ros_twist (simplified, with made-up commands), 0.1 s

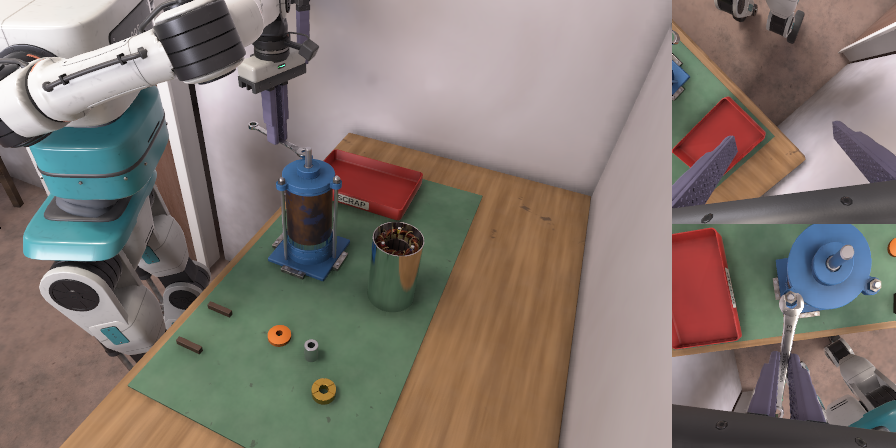R 383 7 226, 0 0 -100, -67 -74 0, 12. L 392 274 302, 0 0 -100, -50 87 0, 128. Base. Camera 484 -860 737, 2 76 -65, 100 -1 2

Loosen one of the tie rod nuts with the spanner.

right_twist: {linear: {x: -0.023, y: -0.039, z: 0.000}, angular: {x: 0.00, y: 0.00, z: 0.63}}
right_gripper: {position: 0.000}
left_twist: {linear: {x: 0.000, y: 0.000, z: 0.000}, angular: {x: 0.00, y: 0.00, z: 0.00}}
left_gripper: {position: 0.128}
cmd_vel: {linear: {x: 0.000, y: 0.000}, angular: {z: 0.00}}
